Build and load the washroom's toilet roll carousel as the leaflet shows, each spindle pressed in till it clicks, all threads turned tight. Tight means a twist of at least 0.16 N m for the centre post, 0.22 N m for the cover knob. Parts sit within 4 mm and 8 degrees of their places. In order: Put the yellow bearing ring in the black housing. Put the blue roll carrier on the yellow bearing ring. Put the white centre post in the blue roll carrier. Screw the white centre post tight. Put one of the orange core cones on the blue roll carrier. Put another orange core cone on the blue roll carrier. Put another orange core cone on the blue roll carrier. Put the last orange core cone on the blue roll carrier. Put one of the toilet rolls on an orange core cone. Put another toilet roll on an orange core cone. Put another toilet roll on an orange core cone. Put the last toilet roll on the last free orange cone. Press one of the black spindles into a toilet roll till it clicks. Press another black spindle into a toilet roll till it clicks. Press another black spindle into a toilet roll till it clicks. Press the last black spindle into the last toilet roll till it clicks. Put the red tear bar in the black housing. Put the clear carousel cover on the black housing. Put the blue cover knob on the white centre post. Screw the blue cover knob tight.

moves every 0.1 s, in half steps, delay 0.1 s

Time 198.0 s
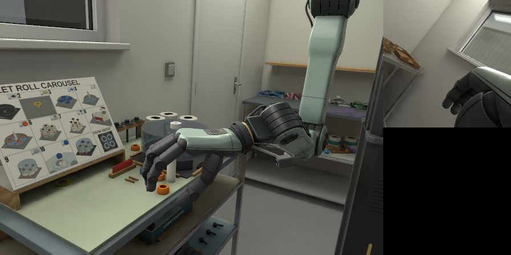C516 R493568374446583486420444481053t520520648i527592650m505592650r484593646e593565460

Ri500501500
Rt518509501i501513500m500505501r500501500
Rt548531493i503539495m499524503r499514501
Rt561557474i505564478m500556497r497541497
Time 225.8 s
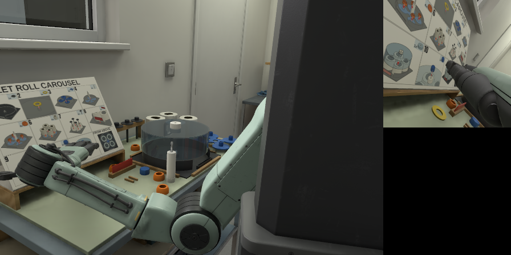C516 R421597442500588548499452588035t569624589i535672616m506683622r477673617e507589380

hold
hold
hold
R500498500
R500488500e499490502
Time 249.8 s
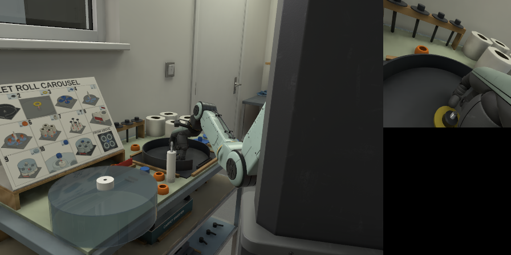C516 R490614532483598495460497592029t522523630i523588631m508554575r486551568e543578429

Rt497493504
R500504500t497494504
R500500500t498494503
R501480498
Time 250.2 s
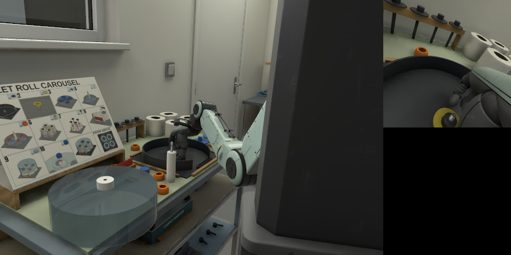C516 R490613533483598495460497592034t520520633i523590631m508554575r486551568e542578430

R501454498
R502424501t502502498i499501501m500499505r500499504
R500412500t503505497m500499507r500499506
R500418500t502505497m500500507r500499506
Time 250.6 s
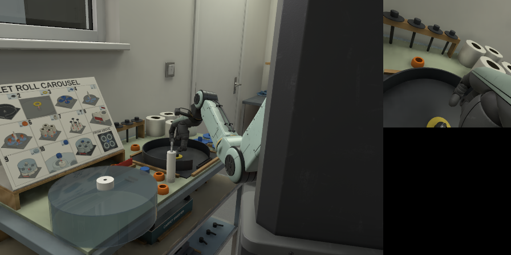C516 R490598532483598496460497592035t521518633i522591632m508553580r487550571e541576433

R499440502i499500500m500500507r500499506
R499470502t500501499m500499506r500499506
R500492500m500499505r500499505
Rm500499503
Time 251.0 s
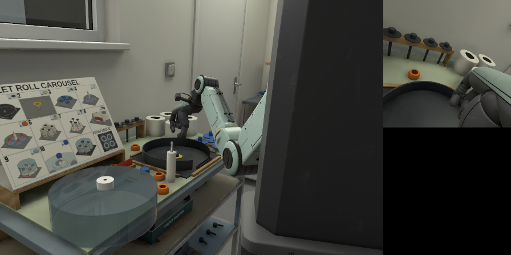C516 R490590533483598495460497592032t521521631i521591632m508553588r487549579e540573436

Rm500500502
Ri500500501
Rt501497506i499505508
Rt502487515i498517516
Rt499475517i498527515
Rt500472510i500522508
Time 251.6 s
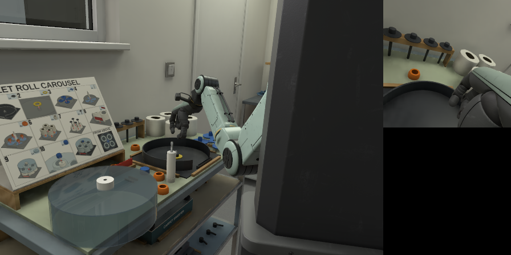C516 R490590533483598495460497592047t523513642i519605646m508552589r487549580e540573436

Rt498480502i501515500
Rt498490499
Ri500503499
hold
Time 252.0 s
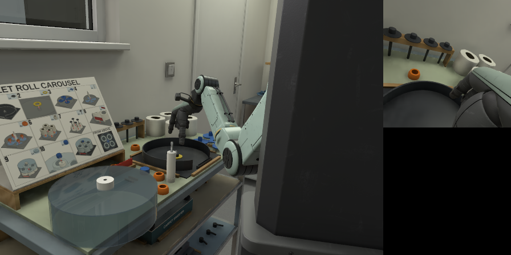C516 R490590533483598495460497592081t521488648i520625649m508552589r487549580e540573436

B502500500
B511500500
B524500500
B534500500
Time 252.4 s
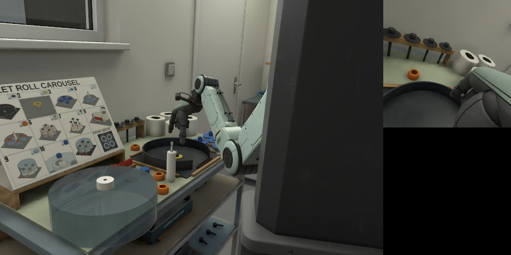C516 R491590535483598496460497592083t520487647i520625648m508552589r487549580e541573441

B536500500
B530500500
B516500500
hold
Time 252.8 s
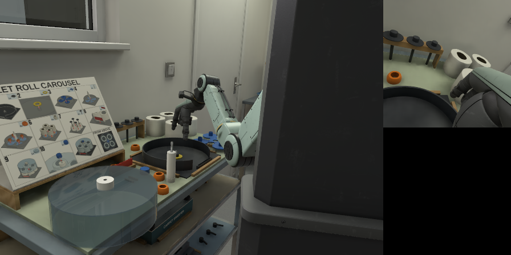C516 R493591551483598495460498592083t520487647i520625648m508553589r487549580e543573454

hold
hold
hold
hold
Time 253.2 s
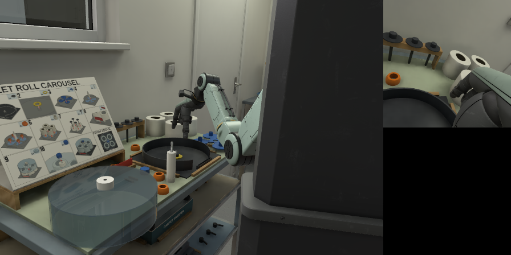C516 R493590549483598496460497592083t520487647i520625648m508553589r487549580e543573453

hold
hold
hold
hold
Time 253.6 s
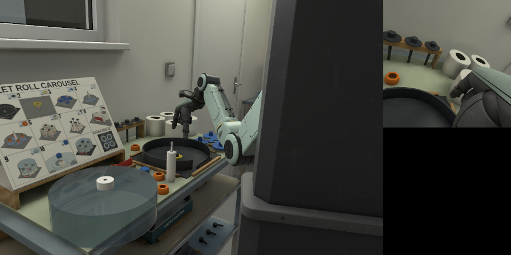C516 R493590550483598496460497592083t520487647i520625648m508553589r487549580e543573453

R523506520502490497500t500505501i500499500
R545510538505480491500t500509501i500496501
R561512550506476490500t500511501i500493502
R569514557507472488500t500511500i500491501
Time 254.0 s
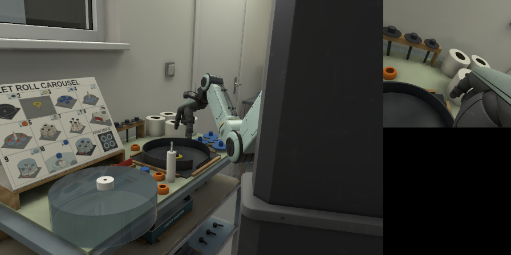C516 R500592555488599496451497587075t520494649i520622649m508553589r487549580e547570458

R573516561508470486500t500510500i500490501
R574516560510470487500t500510500i500490500
R573516557510470487500i500490500
R572514559513470486500t500507500i500490500
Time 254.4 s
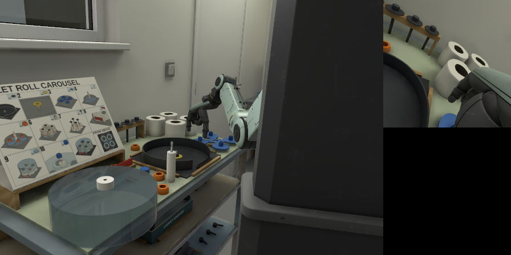C516 R517596569498600501432498573055t520507649i520609650m508553589r487549580e554561469

R570514555512472488500t500503500i499500500
R563514551511474490500t500508500i500497500m500500498r500500498
R552510542510478492500t500501500i500498500m499500500r500499500
R540506530509484493500m500500501r500500501
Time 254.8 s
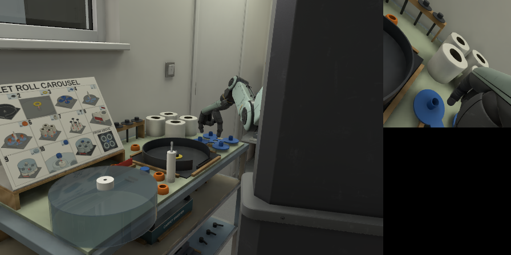C516 R532599581506599509418500557045t520514649i519603650m508553589r487549579e560549478

R521504515505492496500t500499500i500501500m500500501r500500501
Rt499505500i500497500m500500499r500500499
Rt499500500i500500499m500499500r500499500
Rt499500500m500500501r500500501
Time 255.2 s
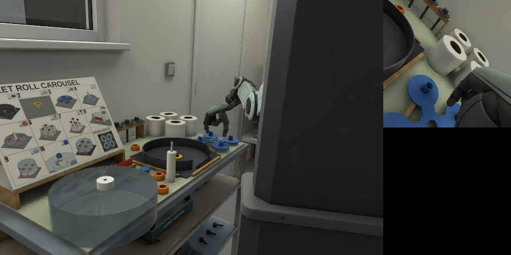C516 R536600584507599512415500552043t519515649i520601650m508552589r487548579e561547480

R500504500t500497500i500499500m500500501r500500501
R500522500
R500542500
R500546500
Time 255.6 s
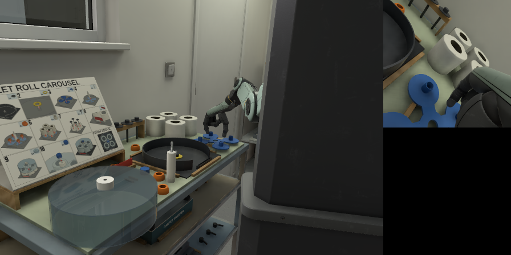C516 R536602584507599512415500552044t519513649i520600650m508552590r487548580e561547480

R500536500
R500518500
hold
hold
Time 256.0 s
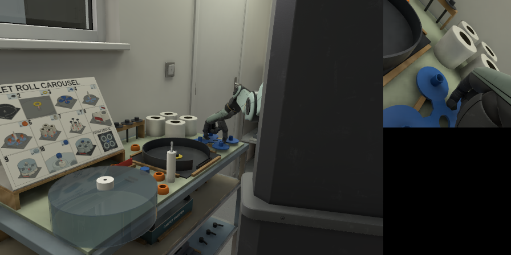C516 R536610584507599511415500552044t519513649i520599650m508552590r487548580e561547480

hold
Rt500502500i500499500
Rt500505500i500495500
hold
Rt500505500i500495500
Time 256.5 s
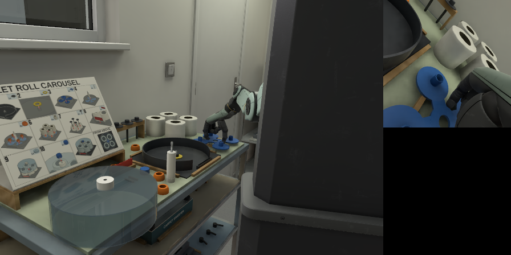C516 R536610584507599512415500552039t519516649i520595650m508552590r487548580e561547480

Rt500504500i500495500
Rt500499500i500499500
Rt501508499i501491499m500500498r500500498
Rt502519497i502482497m500499496r500500496
R501496498t502526495i503475495
R499478497m500500496r500500496
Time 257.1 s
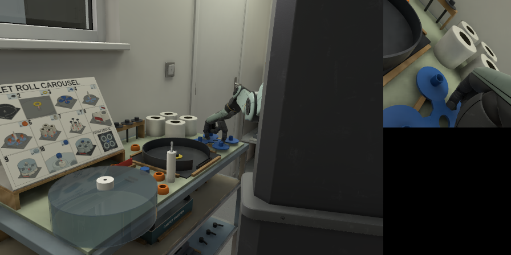C516 R536609584507599512415500552034t520519648i520592650m508552587r487548577e561547480

R494456494t502526495i503474495m500500496r500500497
R482446480m500500496r500500497
R473446468m500500496r500501497
R464448458
